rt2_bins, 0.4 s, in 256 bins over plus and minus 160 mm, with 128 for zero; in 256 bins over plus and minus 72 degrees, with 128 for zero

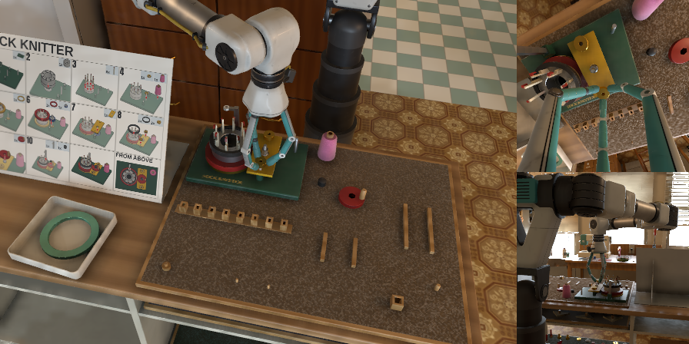R 493 -125 883, 1 -1 -100, 78 63 0, 20, tips 0 -14 199, 14 8 199, -16 9 199. Base. Camera 1184 8 1583, -68 -13 -72, -23 97 4

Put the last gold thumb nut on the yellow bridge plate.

0 128 128 122 128 128 128 247 128 128 128 128 128 128 128 127 127 128 128 128
